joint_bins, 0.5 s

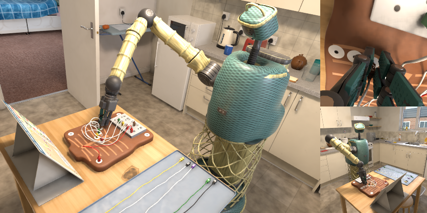R joints 142 47 13 113 -78 -37 37, 719 -408 71, 28 3 -96, -10 100 0, 11. Torso joints 513. Base. Camera 1241 535 846, -61 -60 -51, -75 65 12

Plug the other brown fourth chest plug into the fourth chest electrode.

124 126 127 128 125 133 131 14 128 128 128 128
